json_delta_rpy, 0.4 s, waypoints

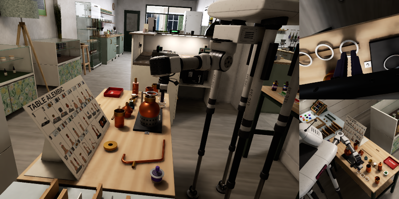R 435 -266 52, 0 -1 -100, 37 93 -1, 10. Base. Camera 922 867 511, -31 -88 -35, -95 31 6

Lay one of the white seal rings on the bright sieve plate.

{"arm": {"position": {"x": 0.1, "y": -0.1, "z": -30.2}, "grip": 0.20}, "base": {"forward": 0.2, "left": 0.1, "turn_left": 0.0}}
